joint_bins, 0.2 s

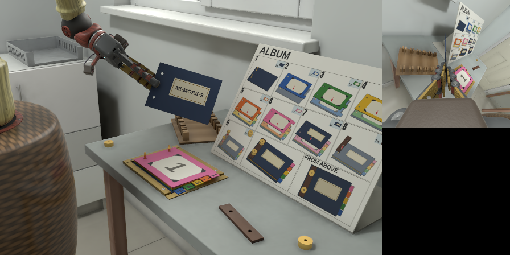R joints -40 17 42 98 115 -68 -61, 502 91 157, 37 -79 -49, -58 -61 54, 2. Torso joints 199. Base. Camera -108 -814 452, 59 72 -37, 77 -63 0

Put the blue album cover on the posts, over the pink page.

133 136 124 127 144 120 106 0 128 128 128 128
